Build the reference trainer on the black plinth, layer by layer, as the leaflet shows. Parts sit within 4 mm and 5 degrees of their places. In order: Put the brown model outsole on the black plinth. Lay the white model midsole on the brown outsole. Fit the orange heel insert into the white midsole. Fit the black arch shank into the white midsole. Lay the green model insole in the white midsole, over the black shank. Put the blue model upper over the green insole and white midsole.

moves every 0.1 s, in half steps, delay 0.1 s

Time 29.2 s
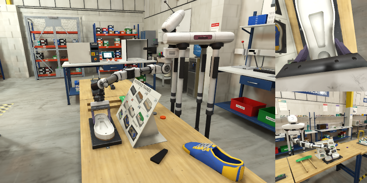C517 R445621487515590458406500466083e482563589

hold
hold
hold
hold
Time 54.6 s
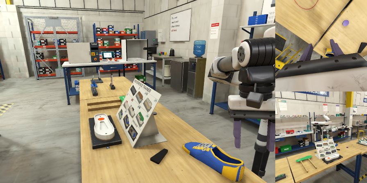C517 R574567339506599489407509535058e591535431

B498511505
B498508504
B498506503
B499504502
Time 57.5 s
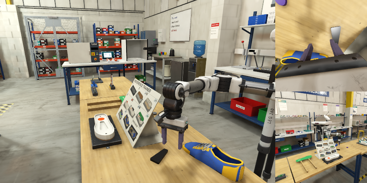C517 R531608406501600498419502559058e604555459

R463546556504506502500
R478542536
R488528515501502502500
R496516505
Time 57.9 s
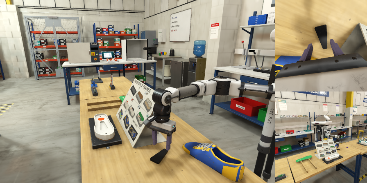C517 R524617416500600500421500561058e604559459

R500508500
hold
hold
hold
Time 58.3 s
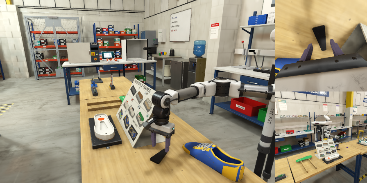C517 R524619417500600500421500562058e604559459

hold
hold
hold
R498500501
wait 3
R500508500
R502516503
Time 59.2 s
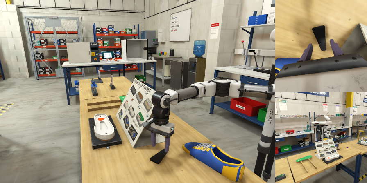C517 R524619417500600500421500562058e604559459

R504528507
R504534509
R503536508
R502530503
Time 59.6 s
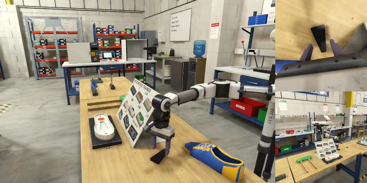C517 R524625418500600500421500562058e604563460

R501520502
R500510500
R500504500
R500502500
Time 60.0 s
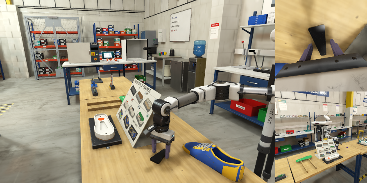C517 R525628418500600500421500562058e605564460

R500500500500500500468
hold
hold
hold
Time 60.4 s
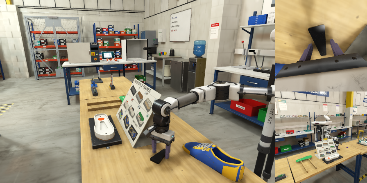C517 R525629418500600500421500562039e605564460

hold
hold
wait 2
R500492500
R500482500e501498502
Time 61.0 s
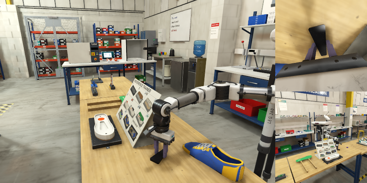C517 R525628418500600500421500562034e605564460

R503462493500496500500
R508448483500490500500
R516434466500480500500
R523428451499468498500
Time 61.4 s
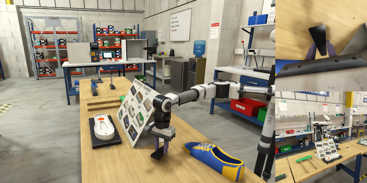C517 R526618415500600500417500556034e604560461

R526426442499462498500
R527426439500462500500
R528426438500462500500
R527422436500460500500
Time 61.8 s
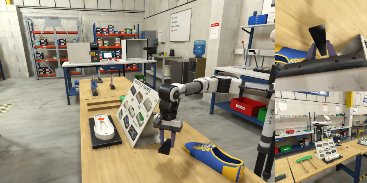C517 R531604404500600500406500535034e603552458

R527420436499460498500
R528420438499462498500
R528420438500462500500
R525422440500462500500e492452467
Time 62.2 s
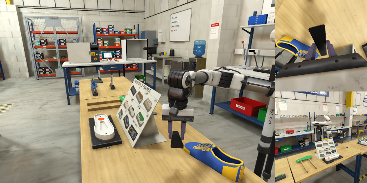C517 R538586390500600500400500503034e601543452

R523428444500462500500e497444466
R520434451499464498500e498452468
R518446459499468498500
R513456465500476500500
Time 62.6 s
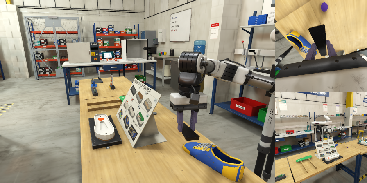C517 R542573380500600500402500480034e600534445

R509474477500486500500
R506486487500494500500
R502496496500498500500
hold
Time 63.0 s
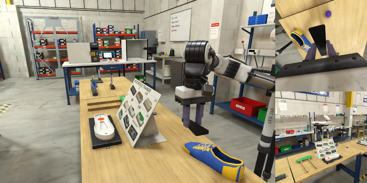C517 R544568376500600500404500471034e600532443

hold
hold
B500498499
B501495498
B501492498
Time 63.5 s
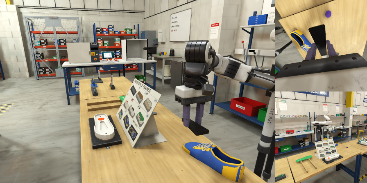C517 R543568377500600500404500471034e599532444

R498500501 B501489497
B501487496
B502485496
B502482495
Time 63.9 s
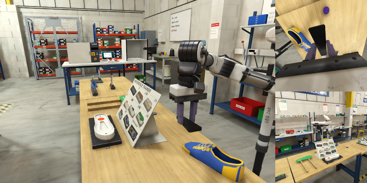C517 R539568382500600500404500472034e595532448

B503479494
B503477493
B503475493
B503473492
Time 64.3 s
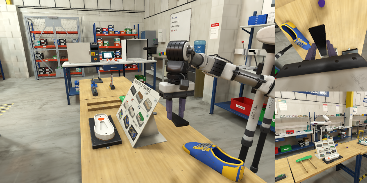C517 R529568394500600500403500474034e588532457

B503471492
B504469491
B504466490
B504464489
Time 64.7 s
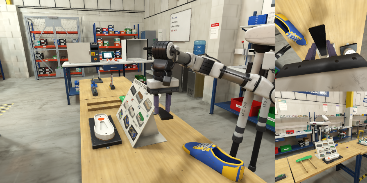C517 R519568406500600500403500476034e579532470

B504463489
B504462489
B505460489
B505458488
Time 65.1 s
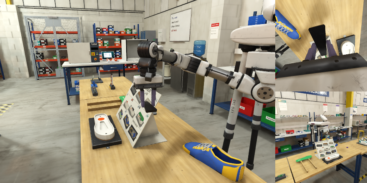C517 R507568424500600500402500479034e568532486

B505457487
B505456487
B505455487
B505454487
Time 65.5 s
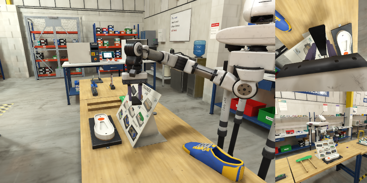C517 R492568445500600500401500483034e556532504

B505454486
B505453486
B505452486
B505452486
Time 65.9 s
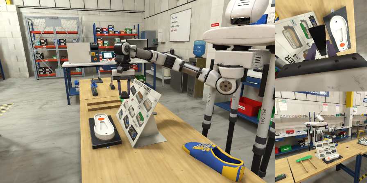C517 R478568468500600500401500487034e545532525

B505452486
B505452486
B506452487
B506453486
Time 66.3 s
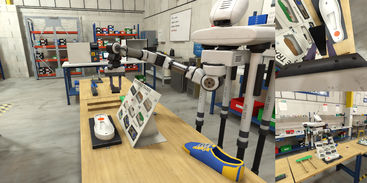C517 R465568492500600500400500491034e533532546

B505453486
B505454486
B505454487
B505455487
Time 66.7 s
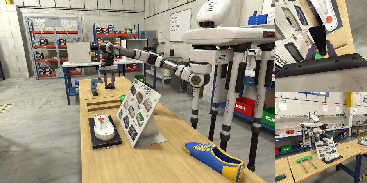C517 R452568517500600500400500495034e523532568

B505456488
B505458488
B505459488
B504460488
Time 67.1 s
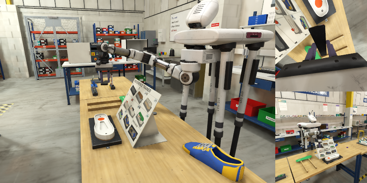C517 R442568539500600500400500499034e514532587

B504461489
B504463489
B504465490
B504467490
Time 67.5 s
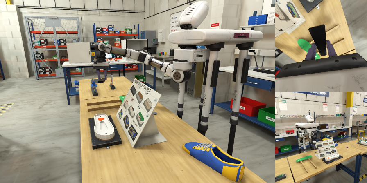C517 R433568559500600500400500502034e508532605

B504469491
B503471491
B503473492
B503476493
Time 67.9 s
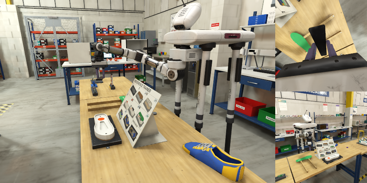C517 R427568575500600500400500504034e503532619

B503478494
B502480494
B502483495
B502485496
